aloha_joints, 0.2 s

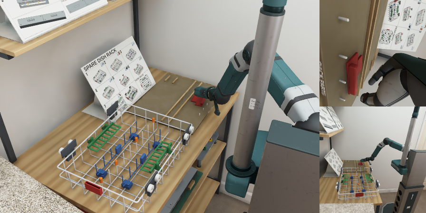R joints -45 67 87 -41 -69, 590 491 64, 86 6 -51, -5 100 3, 12, tips 15 28 125, 15 65 126, 6 44 74. Torso joints 751. Base. Camera -789 97 998, 73 35 -58, 43 -90 0
[-0.783, 1.170, 1.514, -0.710, -1.202, 0.12, 0.015, 0.028, 0.125, 0.015, 0.065, 0.126, 0.006, 0.044, 0.074, 0.751, 0.000, 0.000, 0.000]

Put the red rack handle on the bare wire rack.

[-0.791, 1.193, 1.518, -0.785, -1.280, 0.12, 0.015, 0.028, 0.125, 0.015, 0.066, 0.126, 0.006, 0.044, 0.074, 0.752, 0.000, 0.000, 0.000]
